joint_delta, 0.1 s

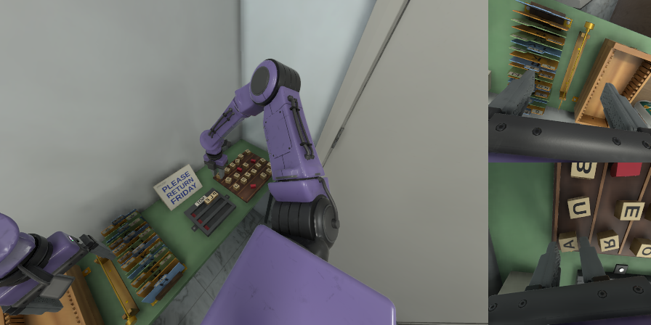R joints 140 38 -5 101 -30 -45 -83, 465 -430 32, 0 0 -100, -99 -16 0, 30. L joints 152 12 41 110 -13 -69 71, 420 59 212, 0 0 -100, 0 100 0, 94. Torso joints 705. Base. Head -58 46. Camera 93 -68 632, 37 -59 -72, -85 -53 0

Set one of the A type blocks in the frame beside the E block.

R491505501499494514496500 B500500500
